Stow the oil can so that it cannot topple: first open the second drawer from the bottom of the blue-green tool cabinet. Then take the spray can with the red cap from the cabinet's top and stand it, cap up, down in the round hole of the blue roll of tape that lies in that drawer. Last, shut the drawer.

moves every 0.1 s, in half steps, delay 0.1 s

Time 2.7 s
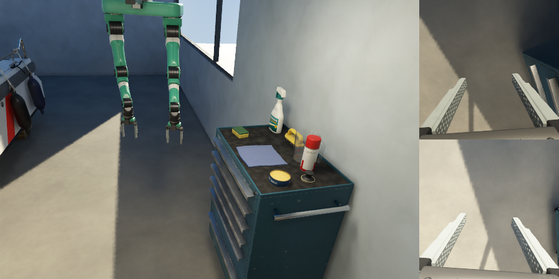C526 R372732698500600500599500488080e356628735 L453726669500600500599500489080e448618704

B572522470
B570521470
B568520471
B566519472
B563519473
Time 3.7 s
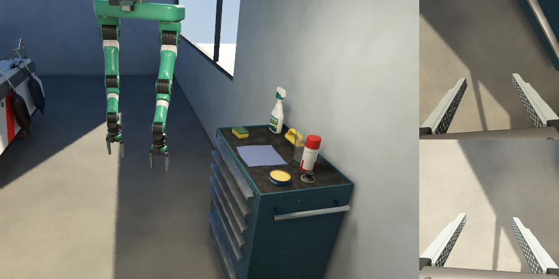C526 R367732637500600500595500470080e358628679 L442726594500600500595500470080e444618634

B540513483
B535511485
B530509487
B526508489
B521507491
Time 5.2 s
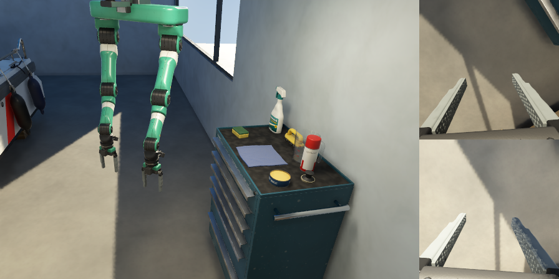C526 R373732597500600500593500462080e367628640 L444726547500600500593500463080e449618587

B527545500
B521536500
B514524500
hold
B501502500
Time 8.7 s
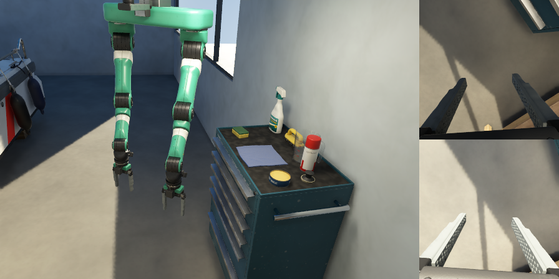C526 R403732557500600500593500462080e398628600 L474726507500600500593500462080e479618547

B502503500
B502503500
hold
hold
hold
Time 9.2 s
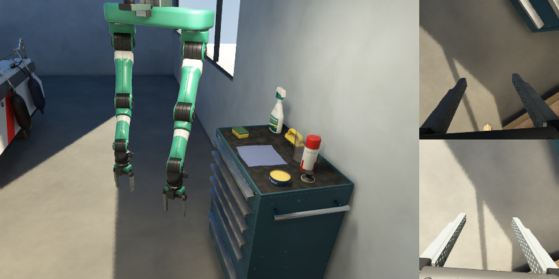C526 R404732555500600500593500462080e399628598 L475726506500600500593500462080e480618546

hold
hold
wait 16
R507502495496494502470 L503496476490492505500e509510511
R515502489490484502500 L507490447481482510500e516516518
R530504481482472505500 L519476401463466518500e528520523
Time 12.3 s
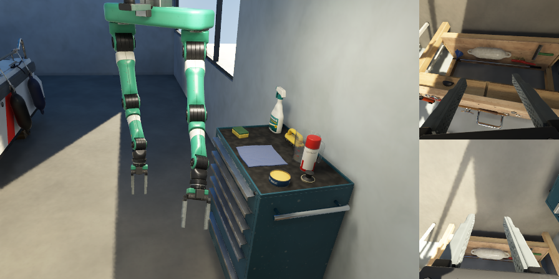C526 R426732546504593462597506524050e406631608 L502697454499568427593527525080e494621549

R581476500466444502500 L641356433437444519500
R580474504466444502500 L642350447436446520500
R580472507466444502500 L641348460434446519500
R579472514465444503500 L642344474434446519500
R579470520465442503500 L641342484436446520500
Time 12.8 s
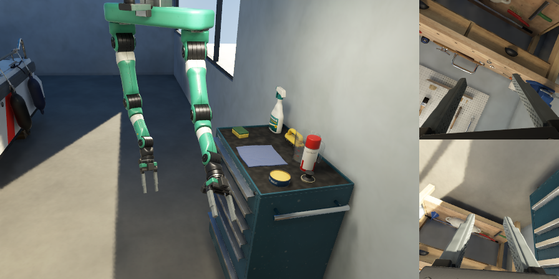C526 R441727545519582447581517556050e406633615 L528670441524535409575553540080e499620550

R579468526466442502500 L639340496435446522500
R578466530466442502500 L636340507433446523500
R577464534466444502500 L631336519432446525500
R574464540466444502500 L629338530429446525500
R575462546465444500500 L625336543426444528500
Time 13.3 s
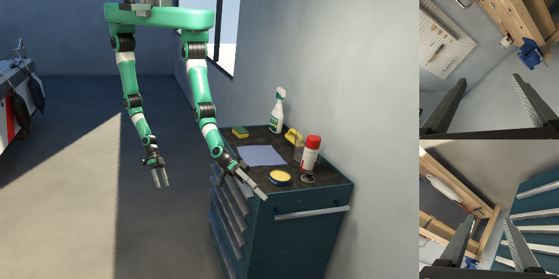C526 R458720551541569440552536577050e404635621 L558636440556499417549582531080e504615545

R575462551466444499500 L620338555424444528500
R575460557466442499500 L615342569422442530500
R574462561466442499500 L610346581421442531500
R573460566466442499500 L604352594421442531500
R570460569466444499500 L597358604418442531500
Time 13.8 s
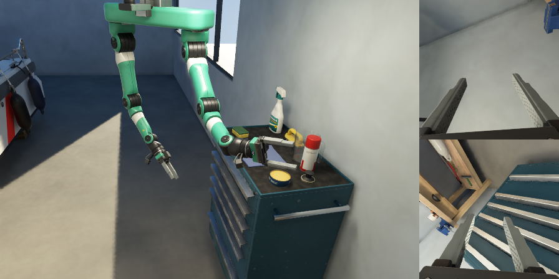C526 R472713561563555446521555581050e402635625 L581605451584478450524597498080e508605537

R569458573466444499500 L590366616418442528500
R569456576466444496500 L584374624418440528500
R568456577466444496500 L578380638416440527500
R565456580464444495500 L571386645416440527500
R564456584464444495500 L562390653416442524500
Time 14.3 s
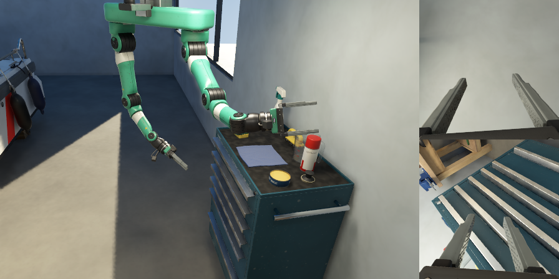C526 R484705573579545459496571570050e401636627 L597582472598481493515590458080e513593531

R560458589464444495500 L555396657415442523500
R556458591463444493500 L547402660415444523500
R553458591464444492500 L538406661413444522500
R549460592464444492500 L527410661412446520500
R545460594464444492500 L517412658412448517500
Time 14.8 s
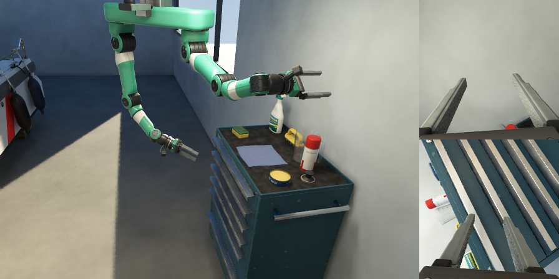C526 R496697590592535481477586546050e401636627 L608562501594505535526558422080e522577529

R539462597463444491500 L505416653410450516500
R535464599464446489500 L496418642413454513500
R531466598464446489500 L492430617426462511500
R525470595467448489500 L490446588444472509500
R517476580471456490500 L492466554465482506500
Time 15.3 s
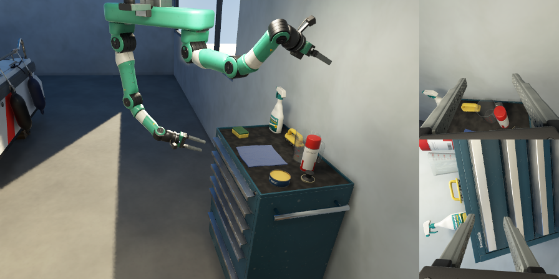C526 R504690608596528508471595514050e403635627 L610546530577541549548512413080e533560534

R509482562477466493500
R505490539486478495500
hold
hold
hold
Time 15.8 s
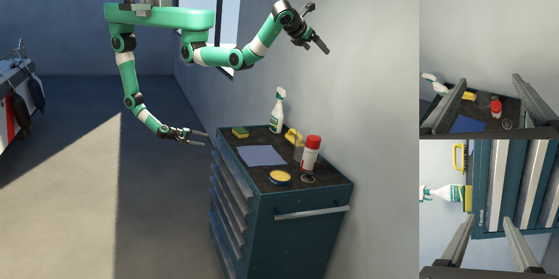C526 R506686620593526525475597493050e404635627 L609542537572550548555500416080e536554537

hold
hold
R500502500 L500504500
R500508500e499510501 L500510500e500510500
R500516500e499518501 L500518500e500518500
R500526500e499530501 L500526500e500526500
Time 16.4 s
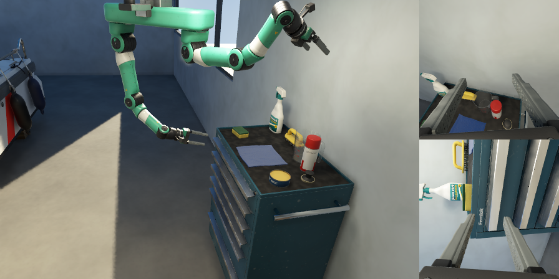C526 R506687620593526526475597493050e405636627 L609543537572550548555500416080e536555537

R500536500e499538501 L500534500e500534500
R500544500e500546500 L500544500e500544500
R500554500e500552500 L500554500e500554500
R500560500e504556498 L500562500e500562500
R500568500e508556497 L500568500e500570500
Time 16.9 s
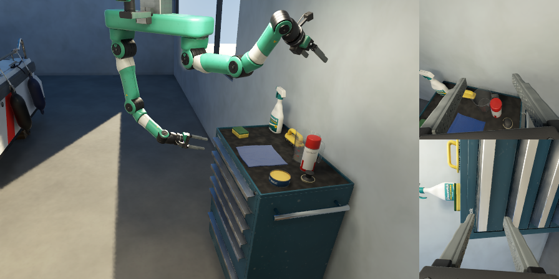C526 R506696620593526526475597493050e405645627 L609552537572550548555500416080e536564537

R500568500e507556495 L500566500e500568500
R500566500e506556497 L500564500e500564500
R500560500e501558499 L500560500e500560500
R500558500e500558500 L500558500e500558500
R500558500e500558500 L500558500e500558500
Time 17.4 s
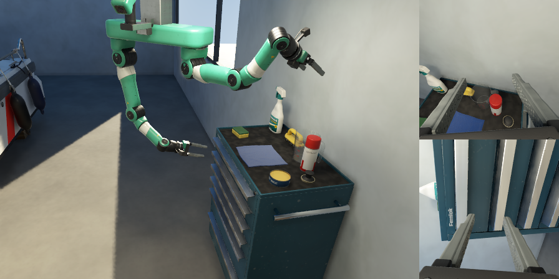C526 R506709620593526526475597493050e406656626 L609564537572550548555500416080e536576537

R500560500e500558500 L500558500e500558500
R500560500e501558499 L500560500e500560500
R500558500e500558500 L500558500e500558500
R500556500e499558501 L500556500e500556500
R500558500e500558500 L500558500e500558500
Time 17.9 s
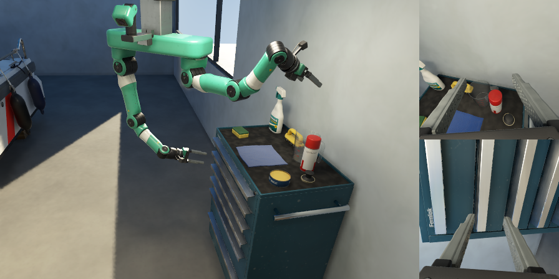C526 R506719620593526526475597493050e406665626 L609575537572550548555500416080e536586537

R500558500e499558501 L500558500e500558500
R500558500e499558501 L500558500e500556500
R500558500e500558500 L500558500e500560500
R500558500e500558500 L500558500e500558500
R500558500e500558500 L500558500e500558500
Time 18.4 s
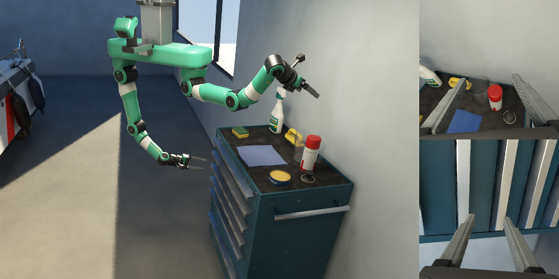C526 R506730620593526526475597493050e406676626 L609586537572550548555500416080e536597537

R500558500e500558500 L500558500e500556500
R500556500e499558501 L500556500e500556500
R500556500e499558501 L500556500e500556500
R500558500e500558500 L500558500e500558500
R500560500e500558500 L500558500e500558500
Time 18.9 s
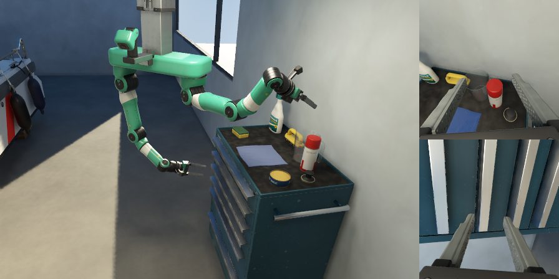C526 R506741620593526526475597493050e406687626 L609597537572550548555500416080e536608537

R500558500e500558500 L500558500e500558500
R500560500e500558500 L500558500e500558500
R500556500e499558501 L500558500e500558500
R500560500e500558500 L500558500e500558500
R500558500e500558500 L500560500e500560500
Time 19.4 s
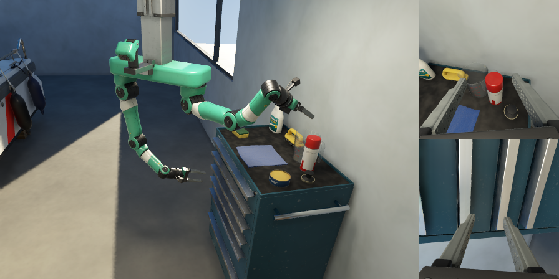C526 R506753620593526526475597493050e406701626 L609609537572550548555500416080e536621537

R500558500e499558501 L500556500e500556500
R500558500e500558500 L500560500e500560500
R500558500e500558500 L500558500e500558500
R500558500e500558500 L500558500e500558500
R500558500e500558500 L500558500e500558500
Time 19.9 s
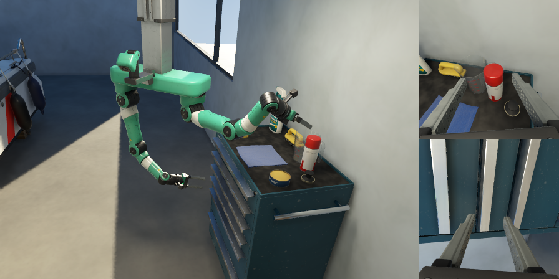C526 R506765620593526526475597493050e406712626 L609621537572550548555500416080e536633537

R500558500e500558500 L500556500e500556500
R500556500e499558501 L500556500e500556500
R500558500e500558500 L500558500e500558500
R500558500e500558500 L500558500e500558500
R500558500e500558500 L500558500e500558500
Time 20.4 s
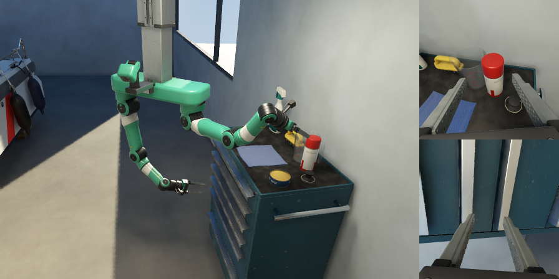C526 R506775620593526526475597493050e406721626 L609631537572550548555500416080e536641537

R500554500e496558502 L500554500e500554500
R500548500e492560503 L500548500e500548500
R500540500e490554505 L500540500e500538500
R500530500e493542505 L500530500
R500520500e496526502 L500520500
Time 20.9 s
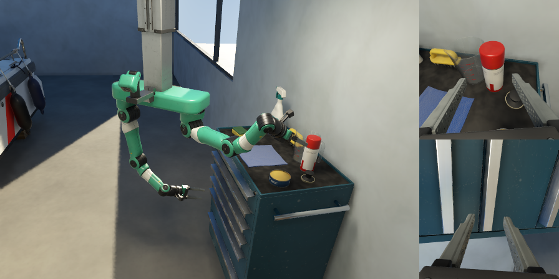C526 R506785620593526526475597493050e405734627 L609641537572550548555500416080e536652537

R500512500
hold
hold
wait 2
R509502502 L503502500500500500495
R522504509 L507504501500498500500
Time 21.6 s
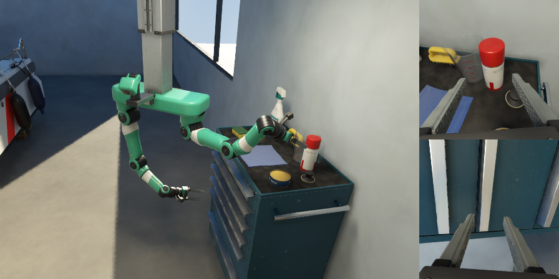C526 R506786620593526526475597493050e404735627 L609642537572550548555500416080e536654537

R541506518 L511506502501496499500
R558508525500502500500 L516508503500494497500
R567510531 L521510503500494497500
R570510530 L526512504500494497500
R564508528 L529512504501492499500
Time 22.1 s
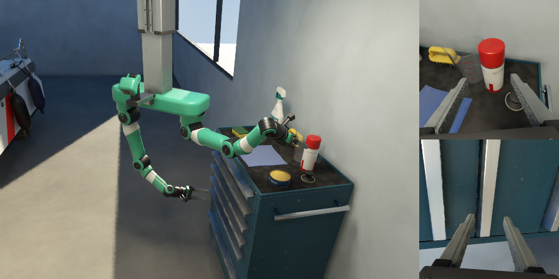C526 R514787623593525525475597493050e412734625 L611643537571549550557500418075e537653538

R555506520 L530512506503492497500
R542504513 L529510504503492497500
R527502508501500501464 L526510504
R516500506 L519508503500496497500
L513508501
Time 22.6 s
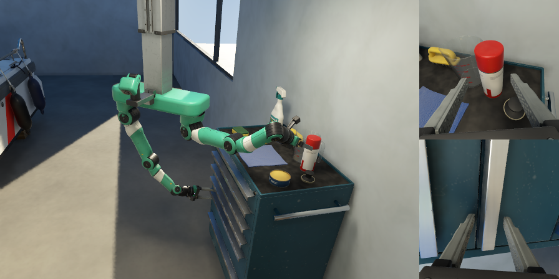C526 R524788627593526525475597493050e425729623 L616645538570547554561500421075e538648539

R499500499 L507504501500498500500
R490498496
R474498493500500500500
R455498487
R431498481
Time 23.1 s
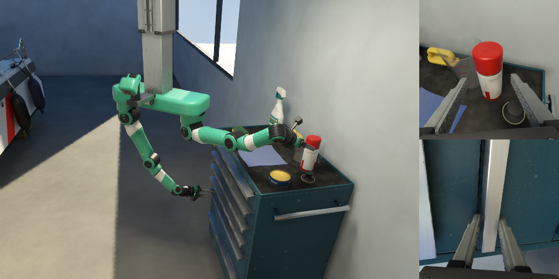C526 R524789627593525525476597494030e423730623 L619646538569547555562500422075e539646540

R408498474
R392498470
R386498468
R386498468
R386498468
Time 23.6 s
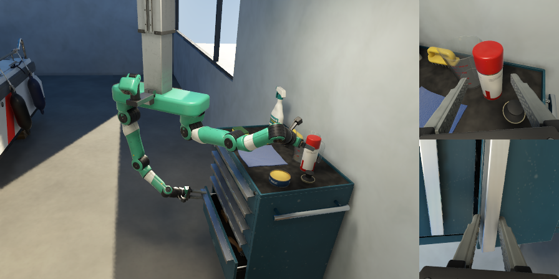C526 R505789623593525526476597494030e403735628 L618646538569547555562500422075e539646540

R385500466
R385500466
R385500466
R385500466
R385500466
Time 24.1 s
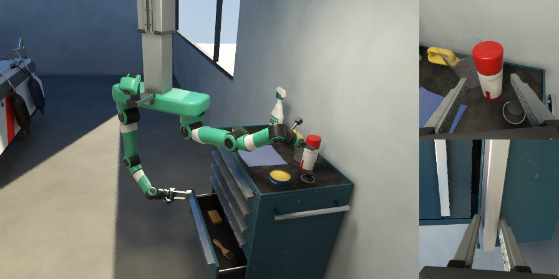C526 R483788617593525526476597494030e392736636 L618646538569547555562500422075e539646540

R385500466
R385500466
R386500465
R386500465
R391500466
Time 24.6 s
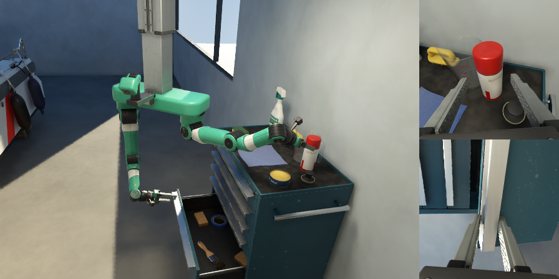C526 R460788611593524526477597494029e394736639 L618646538569547555562500422075e539646540

R399500468
R412500472
R431500478
R451500483
R470500489
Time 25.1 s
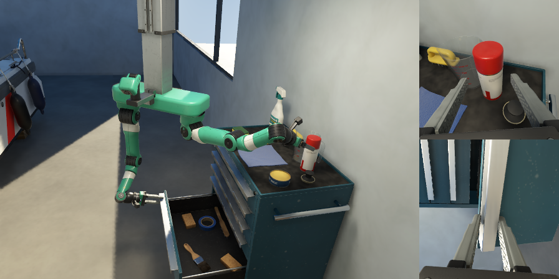C526 R443788606594523526478597494029e395736634 L618646538569547555562500422075e539646540

hold
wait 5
L497502497
hold
hold
R494500495497500506521 L503506503
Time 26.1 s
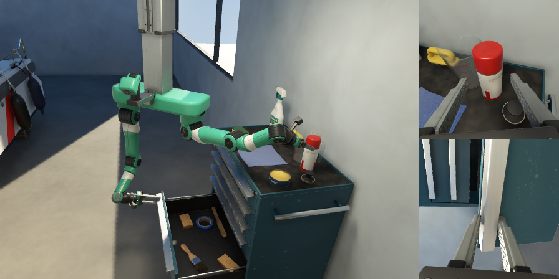C526 R440788606594523526478597494029e395736633 L618646538569547555562500422075e539646540

L510510509
L524520519
L536526529
L543532536
R500500500501502501500 L543532536
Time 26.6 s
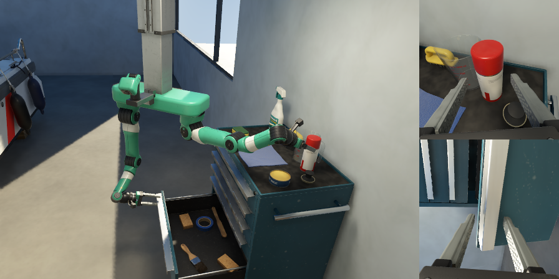C526 R440788605593526525475597493050e395736633 L622649541569547555562500422075e541650542

R495500493500504500500 L541530532
R491500483499508501500 L537526528
R483498468496512502500 L531522525
R476496454494516503500 L527518521
R475492448490518502500 L521512516
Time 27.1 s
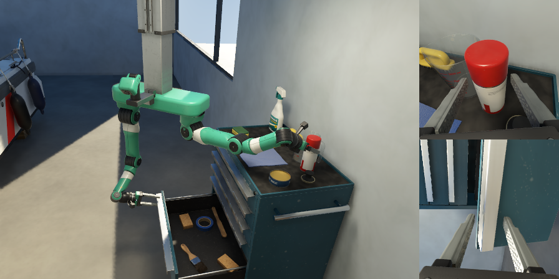C526 R438788602594527521474596493050e395736633 L629655547569547555562500422075e545653546

R476488449483514504500 L515508511
R484480456476506505500
R491470465468498509500 L504502504500500500477
R500464473461490511500
R506460478457486512500
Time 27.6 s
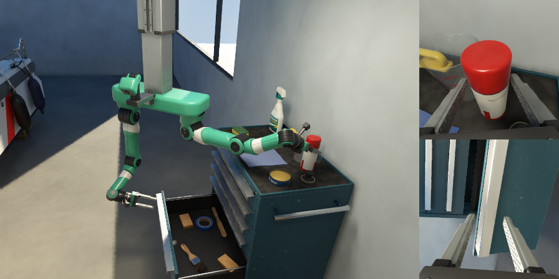C526 R434785593594532512470594482050e395736634 L631656549569547555562500422075e546653547

R507460480454482512500
R507460480454482512500
R508460483455482511500
R512462484455482511500 L500498500
R518468489455482511500 L497496497
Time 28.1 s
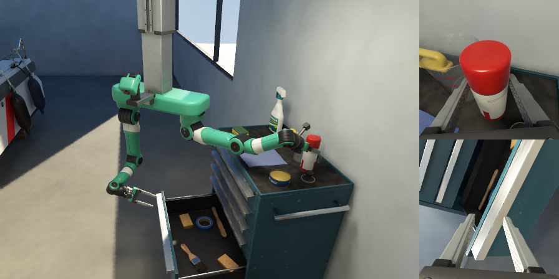C526 R436777589589544511466580451050e396736638 L631656549569547555562500422065e546653547

R525474493454482512500 L493490496
R530480497454482512500 L483478492500502500500
R535482500454482512500 L473464489500506500500
R538486502455482511500 L462450485500510500500
R538486502455482511500 L454440480501514499500
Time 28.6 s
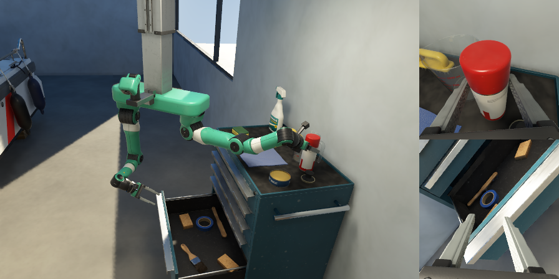C526 R441773588584554506468558426050e396735643 L629653548570547554561500421065e545654546

R538486502455482511500 L445438472501516499500
R538484502454482512500 L439440464501520499500
R538486502455484511500 L431450448500524500500
R536486502458484511500 L425460437500528500500
R528488501465488509500 L423470428500530500500
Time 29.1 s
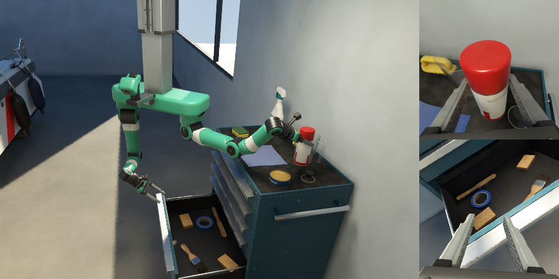C526 R447770589579562499473534410050e394734648 L619643542575547546552500414065e542656542

R521490500473490506500 L424478423500530500500
L436482434501526499500
L452488449500520500500
L471492469
hold
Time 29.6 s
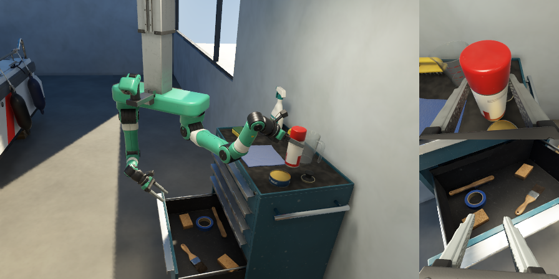C526 R451769589576564494478517404050e391734651 L605638529583547531535500406065e534659534

hold
hold
hold
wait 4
B503497498
B512488493
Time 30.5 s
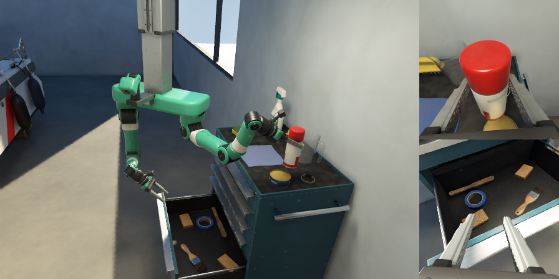C526 R451769589577564494478516404050e391734651 L603638527583547529533500406065e532659533

L499500499 B522477487
R491500495499500501500 B529469483
B528470483
L500498500501500499500 B520480488
hold
